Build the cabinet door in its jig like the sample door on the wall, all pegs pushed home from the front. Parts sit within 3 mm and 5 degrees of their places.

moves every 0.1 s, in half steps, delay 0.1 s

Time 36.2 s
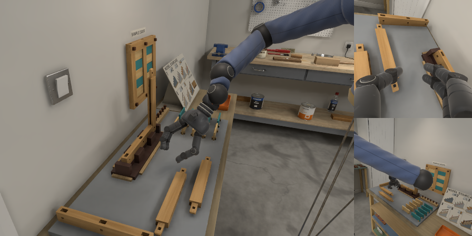C528 R499624427441574468428470563049t500463677i515535678m485535678e603536546

R504508440532480464500e349474403
R504508444530482463500
R501506447531484461500
R500506451532484464500
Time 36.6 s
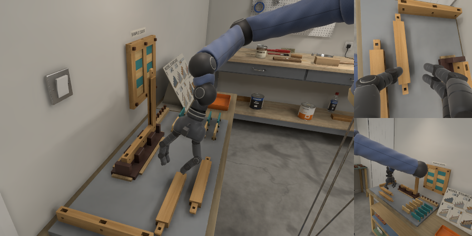C528 R501628413469593480411480542049t500463677i515535678m485535678e572531528

R502514453530486465500e375442374
R502520460525488468500e390428381
R499518475519494479500e426442415
R500516490510498492500e463470453
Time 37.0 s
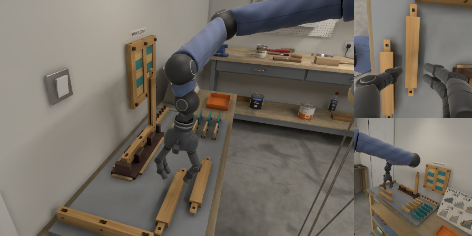C528 R502632404494600496405496529049t500463677i515535678m485535678e547520503

R502508498e487488483
hold
hold
hold
